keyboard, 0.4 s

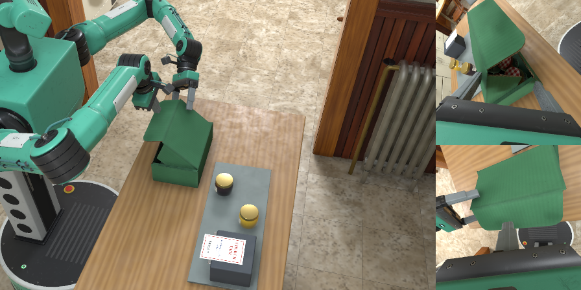R -164 957 1095, 21 94 26, -24 31 -92, 0. L -95 1046 1203, -10 63 -77, -52 63 58, 100. Base. Camera 1172, 2 71 70, 100 -3 0

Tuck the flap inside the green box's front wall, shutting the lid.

R> d2 f30 w25 k3 q2 l1 L> x1
